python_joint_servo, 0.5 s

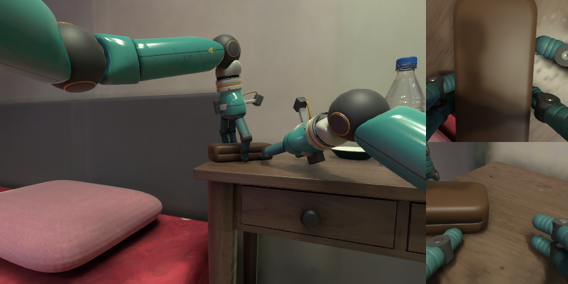R joints 78 17 -25 91 10 -54 104, 720 66 782, 82 46 -34, 53 -84 14, 69, tips 0 -44 146, 12 43 146, -12 43 146. L joints 111 50 -53 66 -104 91 -105, 702 169 779, 18 -10 -98, -79 -61 -9, 58, tips 0 36 145, 12 -40 146, -12 -39 146. Torso joints 264. Camera 169 33 853, 93 36 -9, 36 -93 0
right.servo_j([1.358, 0.296, -0.431, 1.588, 0.181, -0.937, 1.807])
right.gripper.move(0.069)
right.move_thumb(0.000, -0.044, 0.146)
right.move_index(0.012, 0.043, 0.146)
right.move_middle(-0.012, 0.043, 0.146)
left.servo_j([1.934, 0.873, -0.923, 1.144, -1.808, 1.596, -1.830])
left.gripper.move(0.058)
left.move_thumb(0.000, 0.036, 0.145)
left.move_index(0.012, -0.040, 0.146)
left.move_middle(-0.012, -0.039, 0.146)
torso.move(0.264)

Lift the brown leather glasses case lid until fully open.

right.servo_j([1.395, 0.299, -0.430, 1.585, 0.181, -0.963, 1.828])
right.gripper.move(0.071)
right.move_thumb(0.000, -0.045, 0.146)
left.servo_j([1.924, 0.868, -0.928, 1.149, -1.806, 1.590, -1.838])
left.gripper.move(0.043)
left.move_thumb(0.000, 0.011, 0.138)
left.move_index(0.012, -0.013, 0.141)
left.move_middle(-0.012, -0.014, 0.141)
